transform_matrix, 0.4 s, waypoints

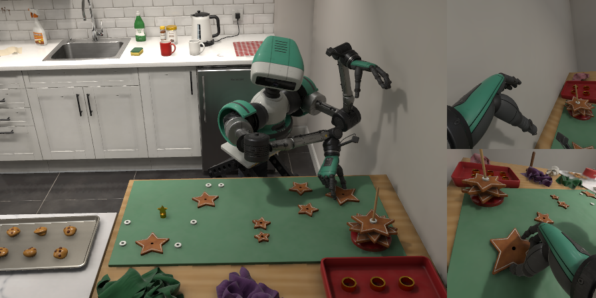R 555 -155 29, 42 5 -91, 13 -99 0, 43, tips 15 7 124, 15 87 125, 6 44 63, -10 42 57, -22 42 52. L 546 4 391, 51 -38 -77, -84 -6 -53, 96, tips 15 12 123, 21 -106 124, 4 -106 125, -12 -107 122, -28 -104 102. Base. Camera 1372 -1542 1093, -63 61 -49, 70 71 -3
right matrix: 0.898 0.127 0.421 0.555 0.115 -0.992 0.054 -0.155 0.425 0.000 -0.905 0.029; gripper: 0.043; thumb: 0.015 0.007 0.124; index: 0.015 0.087 0.125; middle: 0.006 0.044 0.063; ring: -0.010 0.042 0.057; little: -0.022 0.042 0.052
left matrix: -0.155 -0.845 0.512 0.546 -0.922 -0.063 -0.383 0.004 0.356 -0.531 -0.769 0.391; gripper: 0.096; thumb: 0.015 0.012 0.123; index: 0.021 -0.106 0.124; middle: 0.004 -0.106 0.125; ring: -0.012 -0.107 0.122; little: -0.028 -0.104 0.102
base: 0.000 0.000 0.000

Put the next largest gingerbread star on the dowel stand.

right matrix: 0.897 0.127 0.423 0.580 0.115 -0.992 0.055 -0.183 0.427 -0.001 -0.904 0.109; gripper: 0.029; thumb: 0.016 0.027 0.123; index: 0.016 0.069 0.125; middle: 0.006 0.045 0.063; ring: -0.010 0.041 0.057; little: -0.021 0.042 0.052
left matrix: -0.154 -0.845 0.512 0.546 -0.920 -0.067 -0.386 0.004 0.360 -0.530 -0.768 0.391
base: 0.000 0.000 0.001
